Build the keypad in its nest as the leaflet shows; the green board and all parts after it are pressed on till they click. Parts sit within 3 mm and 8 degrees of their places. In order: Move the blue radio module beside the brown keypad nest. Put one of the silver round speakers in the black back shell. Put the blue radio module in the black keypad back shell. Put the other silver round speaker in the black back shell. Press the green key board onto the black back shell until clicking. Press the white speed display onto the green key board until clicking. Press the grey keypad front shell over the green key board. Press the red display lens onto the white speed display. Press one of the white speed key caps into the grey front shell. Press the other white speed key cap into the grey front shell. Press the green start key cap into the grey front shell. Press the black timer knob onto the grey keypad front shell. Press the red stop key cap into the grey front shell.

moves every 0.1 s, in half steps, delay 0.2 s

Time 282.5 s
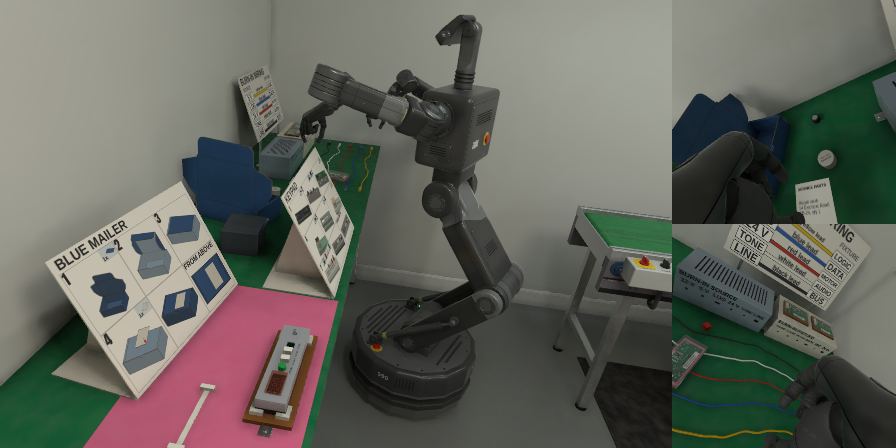C526 R551632756500600499413501549017t515524624i515569625m506544574r490540566l478539560e630612787 L486628672500600500597500523024t515480625i516426625m506456574r490460566l479461559e499566601

R410550464501516502500 L402548502501474502500
R412548463501514502500 L403548503501474502500
R414544467501514502500 L406552504501474502500
R410544464501514502500e419514449 L404552505501474502500
R410544464501514502500e421510445 L405550507501474502500
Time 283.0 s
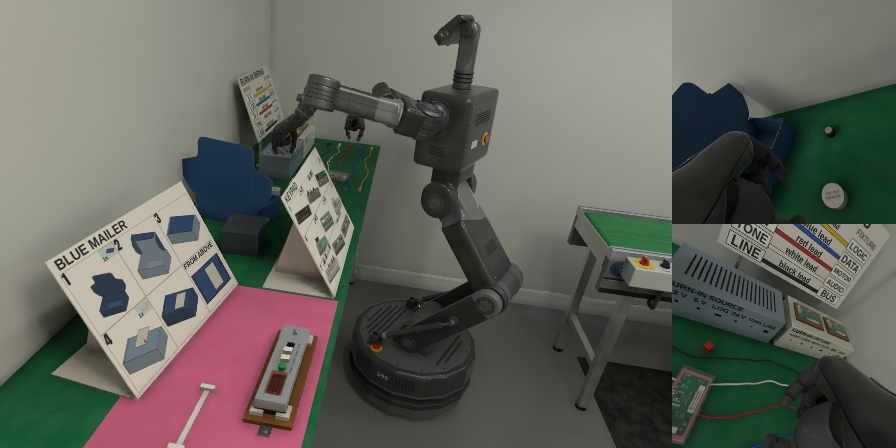C526 R525646747501600499421501561017t515524624i515569625m506544574r490540566l478539560e607620777 L458643673501600500589499546025t515481624i516425625m506456574r490460566l479461559e496574610

R411546462501514502500 L404548508501474502500
R414550462501514502500 L404552508501474502500
R417550467501512502500 L414552508499478503500
R423548475499508503500 L428556508499484503500
R435548486499506503500 L447558504499490503500
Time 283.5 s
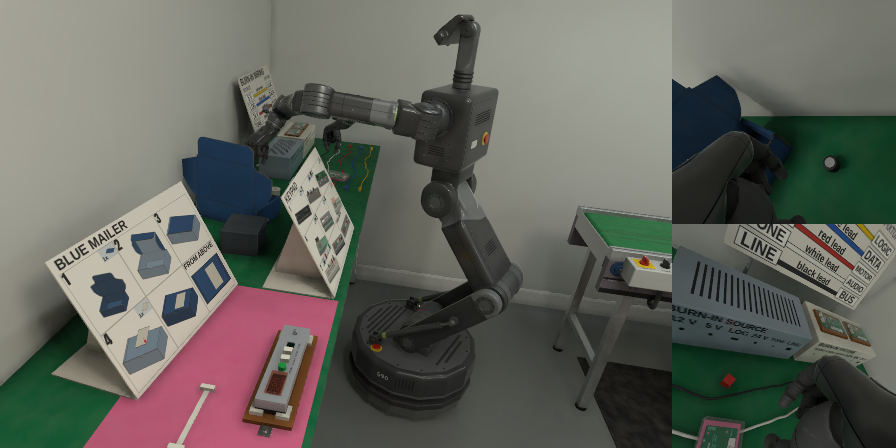C526 R503659739501600500428501570017t515524624i515569625m506544574r490540566l478539560e588623762 L434657675501600500577499564025t515481624i516425625m506456574r490460566l479461559e494585628

R448548494 L463558499
R462542502 L477550499501498502500
R473532504 L484540499
R487516506 L493522500
hold
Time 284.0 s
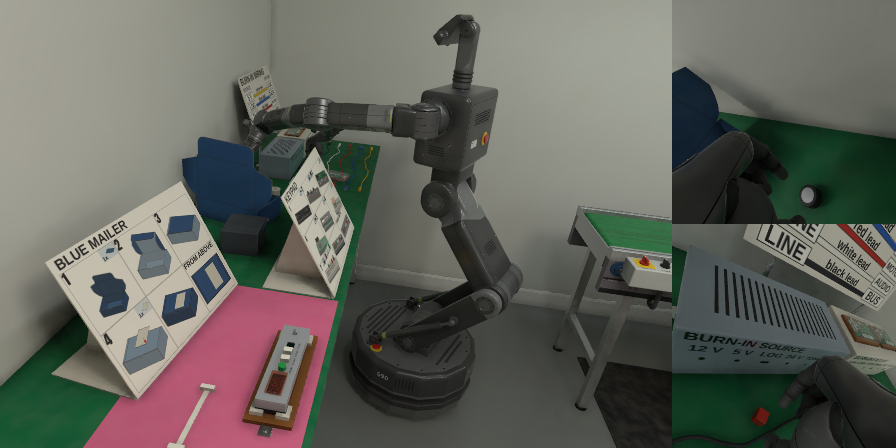C526 R490670737501600500430501572017t515524624i515569625m506544574r490540566l478539560e581625752 L424671675501600500573499568025t515481624i516425625m506456574r490460566l479461559e497597640

hold
hold
L504496499
hold
hold
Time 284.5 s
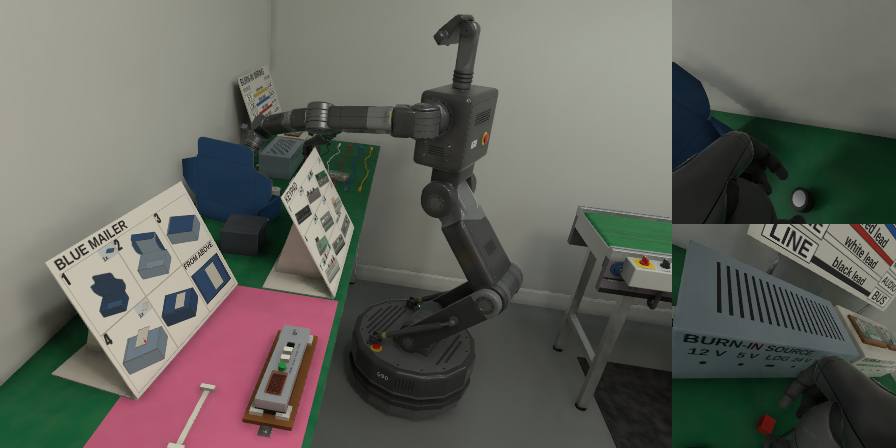C526 R489671737500600500430500572017t515524624i515569625m506544574r490540566l478539560e580625751 L423672676501600500573500568025t515481624i516425625m506456574r490460566l479461559e497599641

hold
hold
hold
L503494501
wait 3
R501508502 L503510501
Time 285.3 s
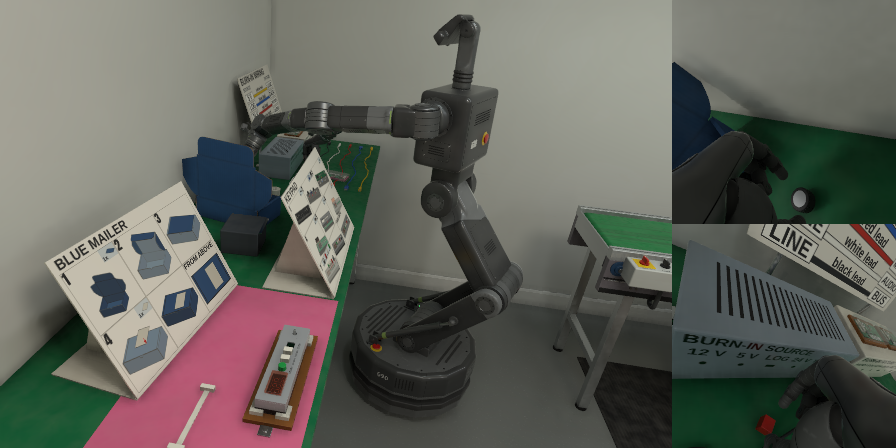C526 R489671738500600500430500572017t515524624i515569625m506544574r490540566l478539560e580625751 L423672676500600500573500568025t515481624i516425625m506456574r490460566l479461559e497598641

R501520502 L503522501
R501530502e499506496 L501532502
R503528501 L497528502
R503516501 L499520503
hold
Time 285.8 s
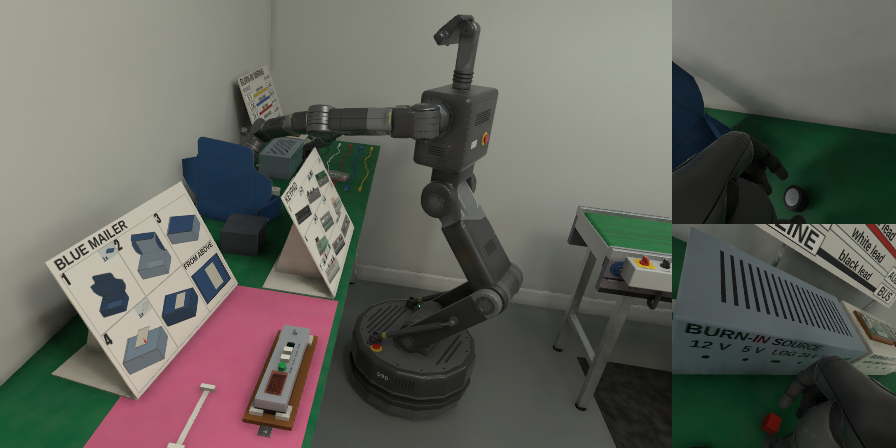C526 R489677738500600500430500572017t515524624i515569625m506544574r490540566l478539560e581627751 L422678676501600500573499568025t515481624i516425625m506456574r490460566l479461559e499603644

hold
hold
hold
R503500501 L504496495
R503502501
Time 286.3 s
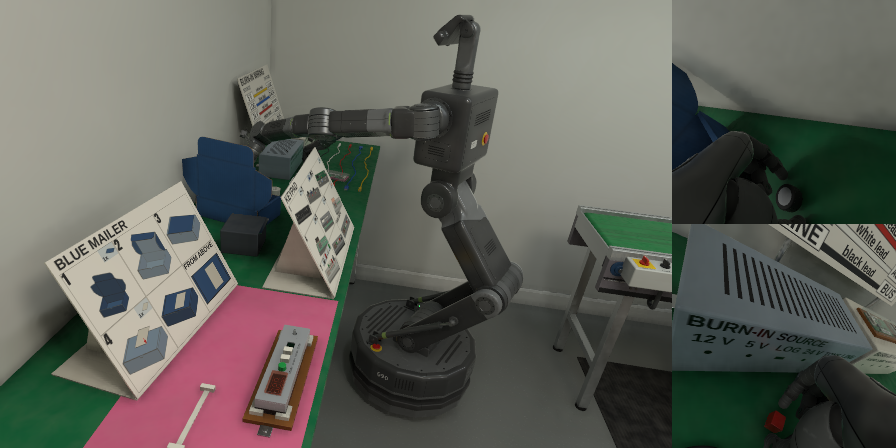C526 R489677738500600500430500572017t515524624i515569625m506544574r490540566l478539560e581627750 L423679676501600500573500568025t515481624i516425625m506456574r490460566l479461559e500604645

L504496495
hold
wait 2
Rt500504500i500496500 Lt500493500i500505500
Lt500487500i500511500
Ri500496500 L504496499t500487500i500512500
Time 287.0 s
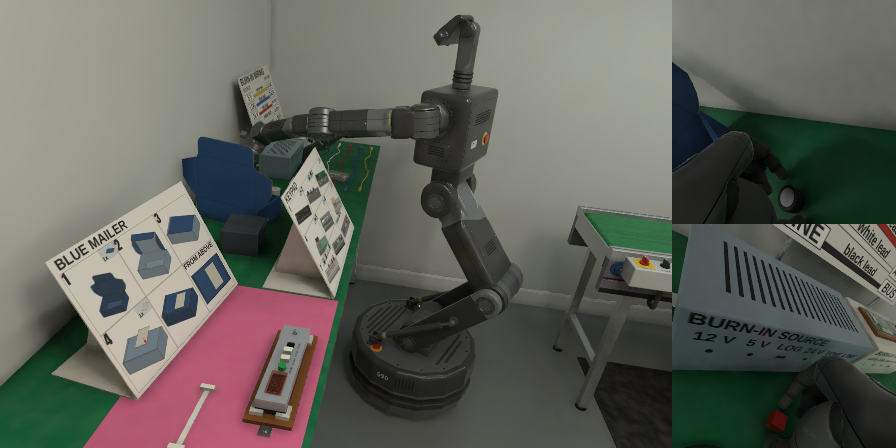C526 R489678738500600500430500572017t515524624i515569625m506544574r490540566l478539560e581627750 L423679675500600500573500568025t515481624i516425625m506456574r490460566l479461559e499604644

Rt500503500i500496500 Lt500499500i500504500
Rt500503500i500496500 Lt500495498i500505498m500500499
Rt500503500i500496500 Lt501487496i501512496m500500497r500500497l500500498
Rt499503500i500496500 Lt502480494i502516495l501500497
Rt499503500i500496500 Lt502482494m500500497r500500497
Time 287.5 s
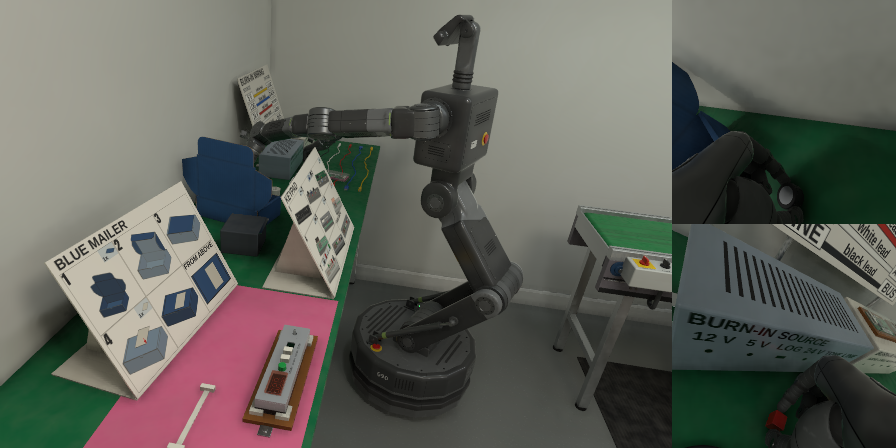C526 R489678738500600500430500572007t515530624i516562625m506544574r490540566l478539560e581627750 L423678675500600500573500568011t515471624i515435625m506456573r490460565l479461559e499604644

Rt500503500i501495500 Lt502482494i503517495m500500497r500500497l501499497
Rt501503499i501496499 Lm500500497r500500497
Rt502510497i502490496m500500497r500501498l501500498 Lt501484495m500500497r500500497l500500498
Rt502516494i503484493r500500497 Lm500500497r500500497l500500498
R506494501t502518494i503484493m500500497l501500497 L504492499
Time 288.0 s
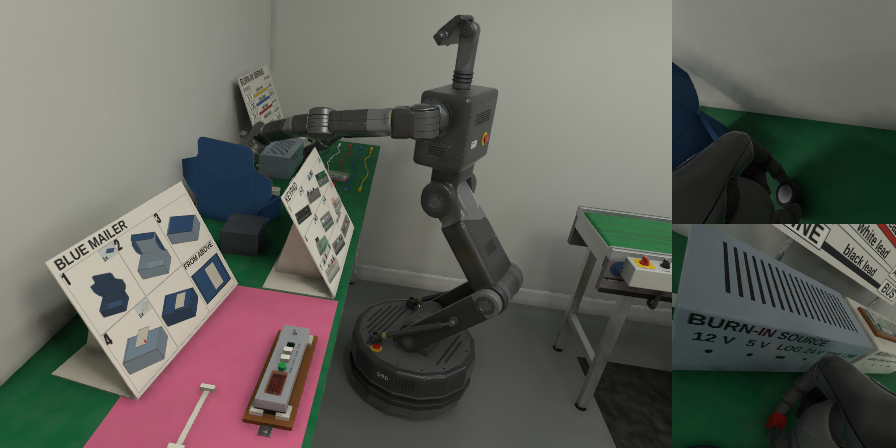C526 R489677738500600500430500572005t515532624i516559626m506544574r490540566l478539559e581627750 L423679675501600500573500568009t515469624i516434625m507456568r491460560l479460555e499604644

R506488501i502484494m500500497r500500497 L504486499m500500497r499499498l500499498
R506478501m500500497r500500497l500500498 L504474499
R502468499m500500497l500500498 L503466501
R502460499m500500497r499500497l500501498 L503456501m500499498r500499499l500499499
R503454501 L503452501
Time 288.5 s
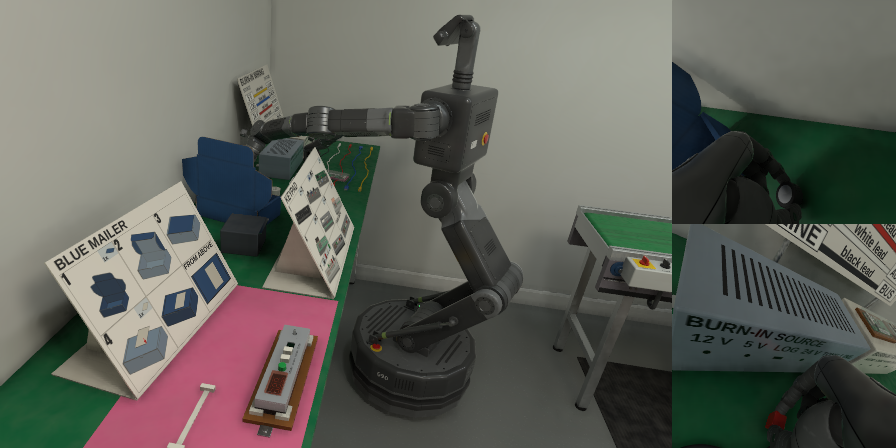C526 R489675738500600500430500572003t515533624i516559625m506544569r491540561l479539556e581626751 L423676675500600500573500568009t515469624i516435625m507456564r490459557l479459552e498601642

R506462501m500500497r500501497l500501498 L503460498
R504478502 Lr500498499
Rm500500497r500501498l500501498
hold
R502496499
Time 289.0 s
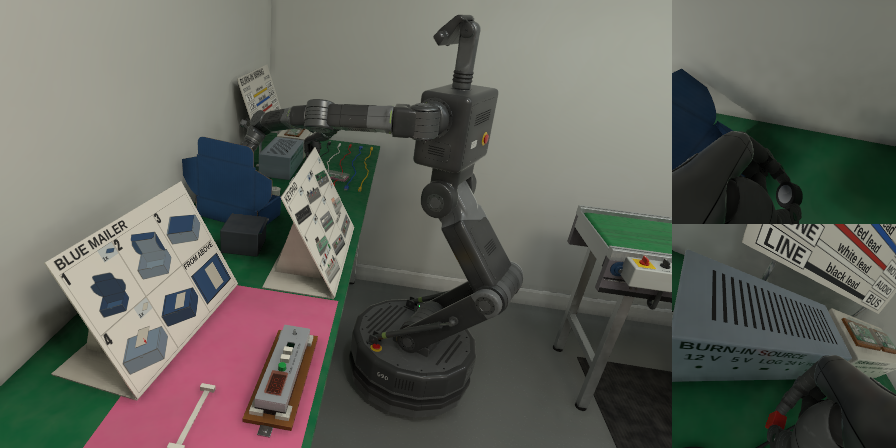C526 R489668738500600500430500572003t515533624i516559625m507544565r490541557l478541553e580624752 L423668675500600500573500568010t515469624i516435625m507455563r490457556l478458551e497596640

R506492498m500501499r500501499l500501499 L507490503
R517472500500498500500 L519466504
R531448503500494500500 L535436505
R548430506500492500500r499501499e523478545 L554414504501504502500
R563426510500492500500e531476552 L569406506500508500500e494424441
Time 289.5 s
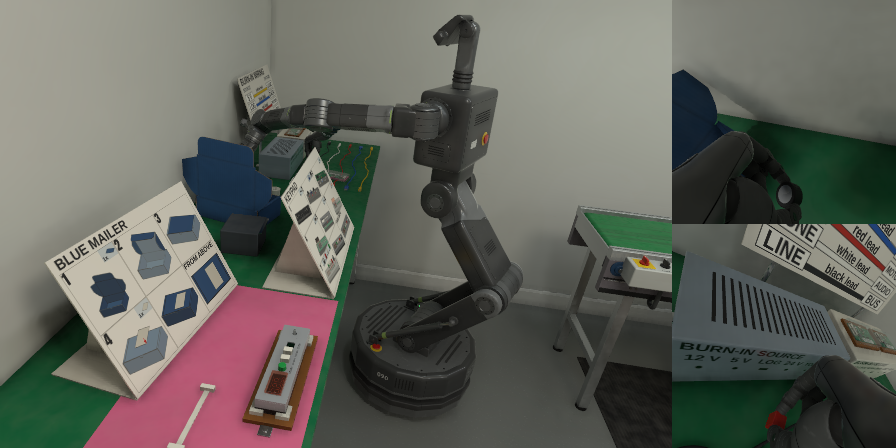C526 R491664738500600500430500571004t515533624i516559625m507545563r490542556l478542551e582623755 L424665676500600500573500568010t515469624i516435625m507455563r490457556l478458551e496592636

R574434520499492498500 L582412502500518500500
R580444528499490498500 L592422503499526498500
R584454535499490498500 L595440501499534498500
R587458535500490500500 L595450501499538498500
R587460535499490498500 L593458497499540498500
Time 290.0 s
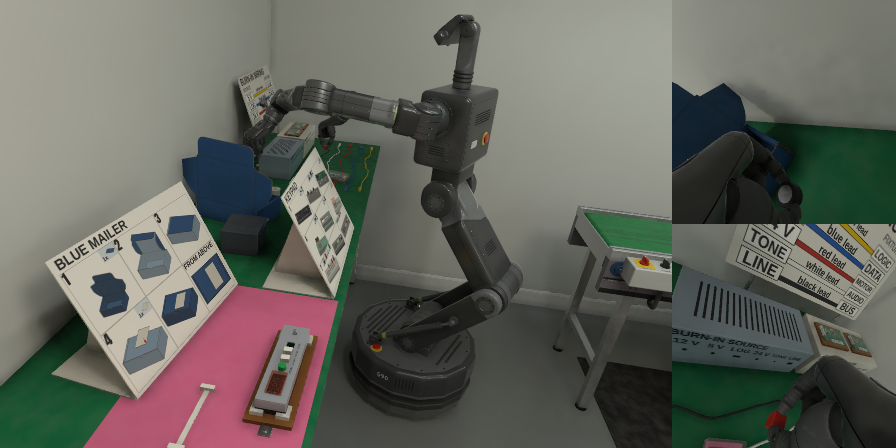C526 R507649741500600500424500565004t515533624i516559625m507545563r489543556l478542551e593619769 L443644676499600500582500557010t515469624i516435625m507455563r490457556l478458551e495575618

R586462531501490497500 L591460496499540498500
R586462531501490497500e568482546 L587462496499542498500
R587464532500492500500e574478544 L587466499499542498500
R589462531500492500500 L588466501500540500500
R592460532499490498500 L594466499500540500500
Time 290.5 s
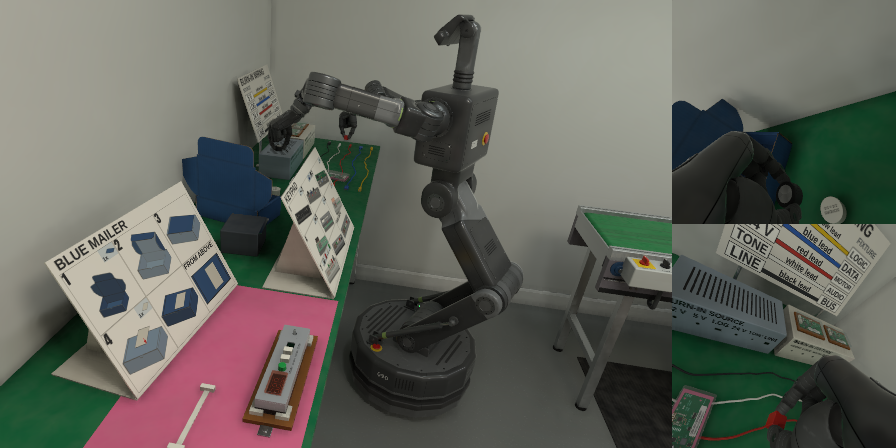C526 R531638750500600500419500558003t515533624i516559625m507545563r489543556l478542551e611616781 L467634675499600500598501522010t515469624i516435625m507455563r490457556l478458551e498569603

R592460532499490498500 L595464501501540497500
R587462532499490498500 L589466502499540498500
R574468527499492498500 L574472503499534498500e513482479
R553476522499494498500 L557478502499526498500
R528486512 L533486502501514497500
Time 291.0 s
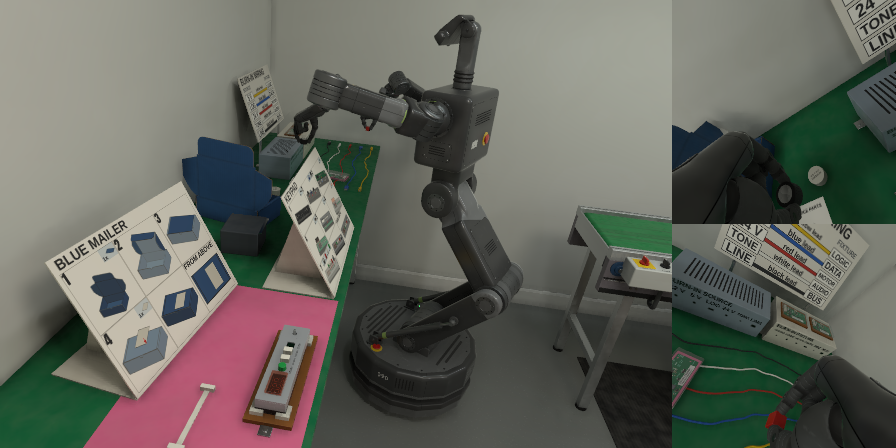C526 R551630756500600500414500552003t515533624i516559625m507545563r489543556l478542551e633611788 L487626675499600500600501491010t515469624i516435625m507455563r490457556l478458551e501566595

hold
hold
R499498498 L499500498500500500500
hold
hold
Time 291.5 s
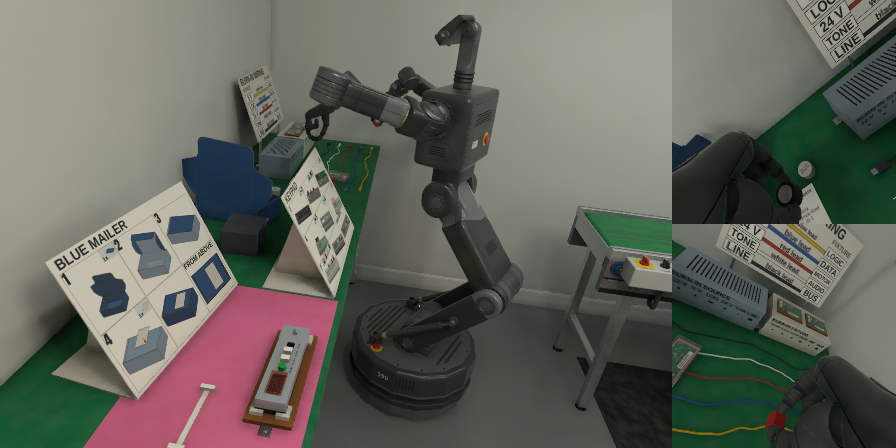C526 R556627758501600500414501550003t515533624i516559625m507545563r489543556l478542551e637609788 L493624675500600500598500482010t515469624i516435625m507455563r490457556l478458551e502565593

hold
hold
hold
R499500498 L499500498
hold
hold
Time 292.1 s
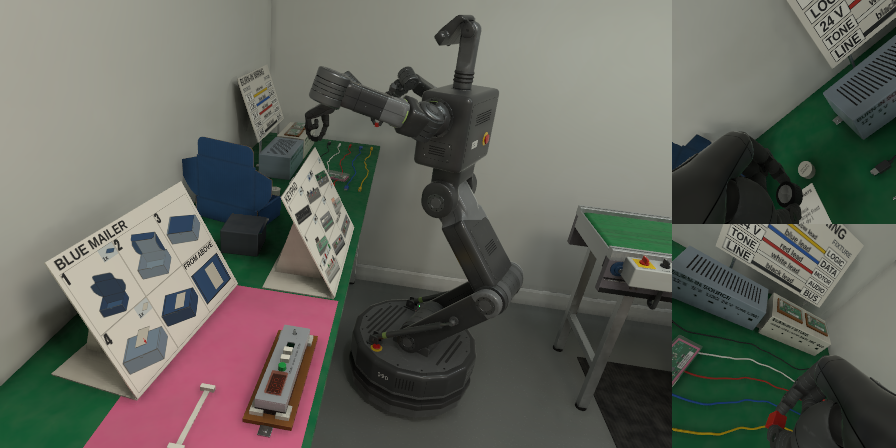C526 R556628758501600500414501550003t515533624i516559625m507545563r489543556l478542551e637609788 L493624675500600500598500482010t515469624i516435625m507455563r490457556l478458551e502565593

hold
B497501501
B489503504
B477506508
B464509512
B453512515
